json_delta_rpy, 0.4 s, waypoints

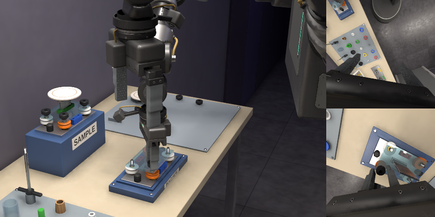R 457 -19 74, 0 0 -100, 38 -92 0, 32. L 419 360 400, 0 0 -100, -61 79 0, 110. Camera 267 1093 728, 13 -90 -41, -99 -15 1

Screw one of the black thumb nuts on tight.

{"right": {"position": {"x": 0.5, "y": -0.4, "z": -0.4}, "rotation": {"roll": -0.1, "pitch": 0.0, "yaw": 57.7}}, "left": {"position": {"x": 0.1, "y": -0.6, "z": -0.6}}}
